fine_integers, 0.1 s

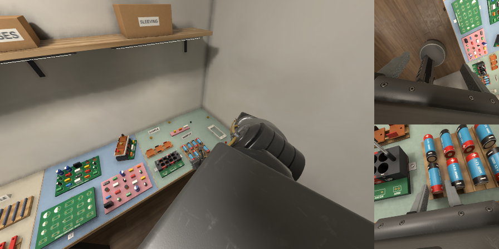R 347 -456 29, 66 -24 -71, -34 -94 0, 35. L 420 290 559, 0 0 -100, 50 -87 0, 110. Base. Head -52 44. Camera 101 -65 805, 44 -57 -69, -79 -61 0
34670,-45562,2851,27425,-4841,11372,3544,42026,28997,55854,30317,8098,-44,11000,0,0,0,-9097,7647

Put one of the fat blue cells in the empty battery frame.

34605,-45634,2834,27429,-4846,11361,44,42030,28995,55852,30318,8098,-44,11000,0,0,0,-9097,7647
